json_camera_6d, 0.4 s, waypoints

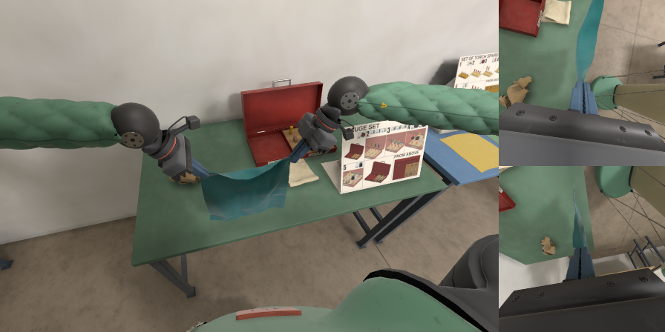R 130 -25 606, -48 66 57, 25 73 -64, 2. L -124 20 561, 48 47 74, 25 73 -63, 2. Base. Head -14 49. Camera 795, 0 -65 -76
{"right": {"position": [0.130, -0.025, 0.606], "rotation": [0.842, 0.163, 0.515, 0.249, 0.729, -0.637], "gripper": 0.002}, "left": {"position": [-0.124, 0.020, 0.561], "rotation": [0.842, -0.486, -0.234, 0.248, 0.734, -0.632], "gripper": 0.002}, "base": [0.000, 0.000, 0.000], "head": [-0.249, 0.849]}

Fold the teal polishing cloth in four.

{"right": {"position": [0.146, 0.016, 0.593], "rotation": [0.845, 0.154, 0.511, 0.249, 0.733, -0.633], "gripper": 0.001}, "left": {"position": [-0.114, 0.064, 0.548], "rotation": [0.848, -0.480, -0.226, 0.249, 0.735, -0.630], "gripper": 0.000}, "base": [0.000, 0.000, 0.000], "head": [-0.249, 0.849]}
